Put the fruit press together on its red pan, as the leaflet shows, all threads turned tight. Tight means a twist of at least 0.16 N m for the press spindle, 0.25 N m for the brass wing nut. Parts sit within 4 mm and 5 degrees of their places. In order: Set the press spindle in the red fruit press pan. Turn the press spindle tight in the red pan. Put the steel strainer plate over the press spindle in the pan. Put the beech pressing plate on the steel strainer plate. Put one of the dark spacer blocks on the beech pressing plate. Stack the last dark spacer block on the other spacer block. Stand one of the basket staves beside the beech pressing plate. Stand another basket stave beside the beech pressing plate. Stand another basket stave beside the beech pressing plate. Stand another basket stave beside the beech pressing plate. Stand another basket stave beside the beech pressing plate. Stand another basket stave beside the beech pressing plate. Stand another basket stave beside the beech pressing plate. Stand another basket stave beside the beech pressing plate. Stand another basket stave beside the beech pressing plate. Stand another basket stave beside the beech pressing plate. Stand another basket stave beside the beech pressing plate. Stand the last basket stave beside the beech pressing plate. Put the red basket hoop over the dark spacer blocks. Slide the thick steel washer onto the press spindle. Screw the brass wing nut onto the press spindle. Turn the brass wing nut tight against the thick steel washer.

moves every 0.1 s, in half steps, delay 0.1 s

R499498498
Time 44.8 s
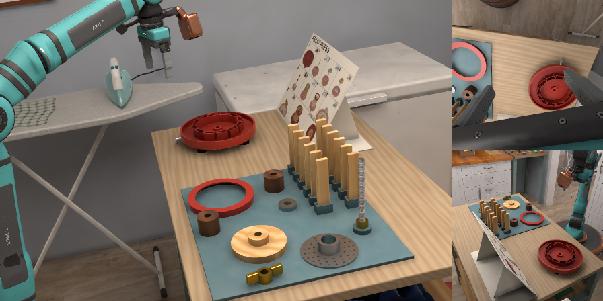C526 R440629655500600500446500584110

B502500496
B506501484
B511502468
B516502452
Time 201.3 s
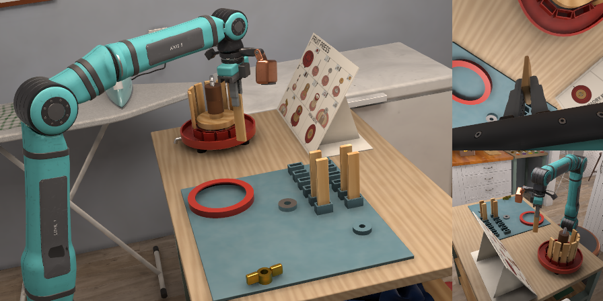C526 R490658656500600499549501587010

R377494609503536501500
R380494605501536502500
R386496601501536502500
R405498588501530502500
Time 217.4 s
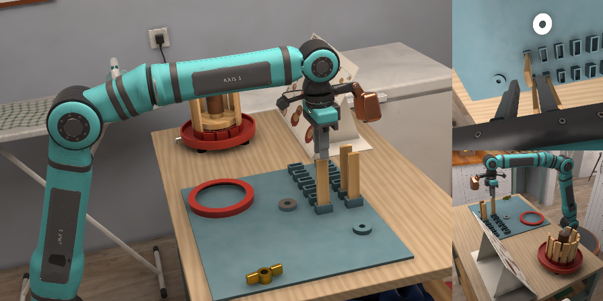C526 R541663570500600500479500598027

R496552502
R496542502
R496526502
R498512501500500500476
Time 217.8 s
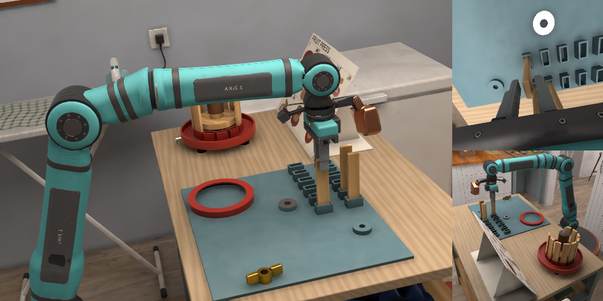C526 R541672570500600500480500598024

hold
hold
hold
R497496499
R497480499
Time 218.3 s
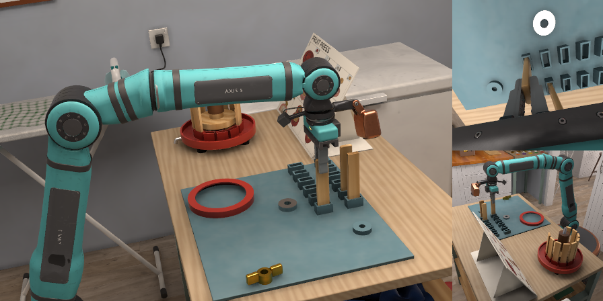C526 R541674570500600500480500598010

R497462499
R496436502
R494424507
R481428528500502500500
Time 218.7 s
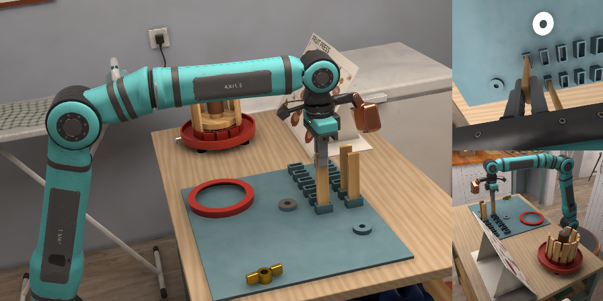C526 R541668570500600500480500598010

R464444552500506500500
R442464588500512500500
R424480613500516500500
R416490629500518500500
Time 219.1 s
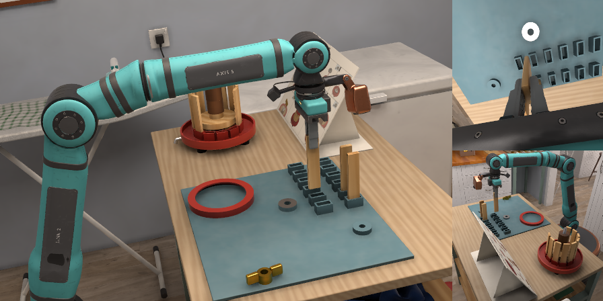C526 R535660579500600500484500599010

R409494634500518500500
R408496637500518500500
R406496638502520499500
R407496639502520499500
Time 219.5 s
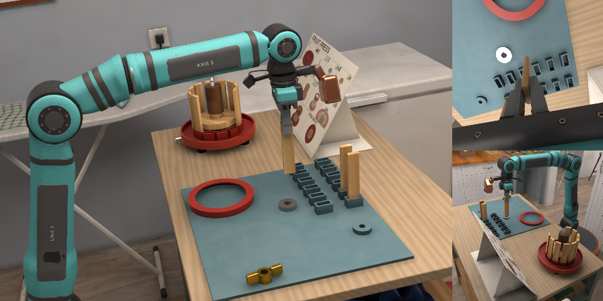C526 R521659600500600499494501600010

R408494637502520499500
R408496637501520502500
R408494637501520502500
R409494639503520501500
